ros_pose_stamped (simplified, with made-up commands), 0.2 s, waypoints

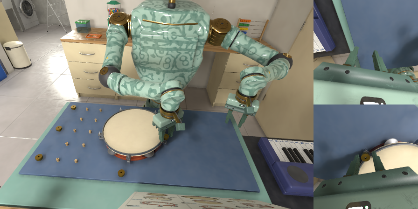R 526 11 77, 0 -1 -100, 62 -78 0, 35. L 451 296 108, 1 1 -100, -39 -92 -1, 42. Base. Camera 991 -29 603, -78 -1 -62, -5 100 5
right_pose: {position: {x: 0.5256, y: 0.0108, z: 0.0773}, orientation: {x: 0.944, y: 0.331, z: -0.002, w: 0.002}}
right_gripper: {position: 0.0353}
left_pose: {position: {x: 0.4507, y: 0.2960, z: 0.1080}, orientation: {x: -0.980, y: 0.200, z: -0.002, w: 0.003}}
left_gripper: {position: 0.0416}
base: {forward: 0.0000, left: 0.0000, turn_left: 0.000}

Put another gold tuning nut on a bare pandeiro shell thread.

right_pose: {position: {x: 0.5255, y: 0.0105, z: 0.0788}, orientation: {x: 0.944, y: 0.331, z: -0.001, w: 0.001}}
left_pose: {position: {x: 0.4505, y: 0.2963, z: 0.1091}, orientation: {x: -0.979, y: 0.203, z: -0.004, w: 0.003}}
base: {forward: 0.0002, left: 0.0000, turn_left: 0.001}
